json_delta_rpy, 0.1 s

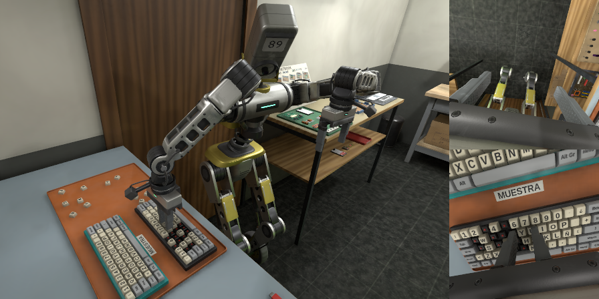R 257 -506 56, 0 0 -100, -99 -13 0, 25. L 399 14 243, 0 0 -100, 0 -100 0, 110. Base. Camera 822 -720 619, -71 52 -47, 57 82 4

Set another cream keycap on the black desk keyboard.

{"right": {"position": {"x": -14.8, "y": -14.4, "z": 1.5}, "rotation": {"roll": 0.0, "pitch": 0.0, "yaw": 2.4}, "grip": 0.27}}
